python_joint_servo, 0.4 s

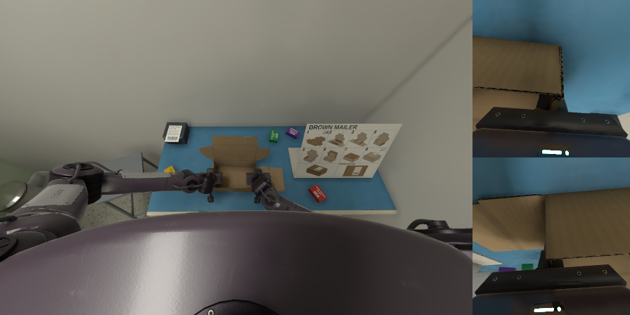R joints 3 28 -60 90 26 -47 44, 438 -110 28, 61 -2 -79, 3 100 0, 2. L joints 46 36 -106 92 -7 -52 108, 436 111 26, 53 -2 -85, 3 100 0, 9. Torso joints 905. Base. Camera 114 0 798, 48 -1 -88, -2 -100 0
right.servo_j([0.057, 0.486, -1.039, 1.565, 0.459, -0.821, 0.763])
right.gripper.move(0.002)
left.servo_j([0.811, 0.627, -1.852, 1.598, -0.130, -0.913, 1.880])
left.gripper.move(0.009)
torso.move(0.905)
base.move(0.000, 0.000, 0.000)

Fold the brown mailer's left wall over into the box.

right.servo_j([0.052, 0.492, -1.037, 1.565, 0.444, -0.807, 0.769])
right.gripper.move(0.000)
left.servo_j([0.798, 0.600, -1.860, 1.555, -0.113, -0.905, 1.884])
left.gripper.move(0.016)
torso.move(0.904)
base.move(0.000, 0.000, -0.001)
